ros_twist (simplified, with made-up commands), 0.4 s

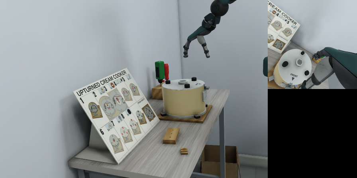R 215 -396 295, 0 0 -100, 33 -94 0, 96, tips 15 -12 123, 21 106 124, 4 106 125. Base. Camera 1092 635 499, -44 -86 -25, -87 48 -10

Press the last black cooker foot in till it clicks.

finished: true
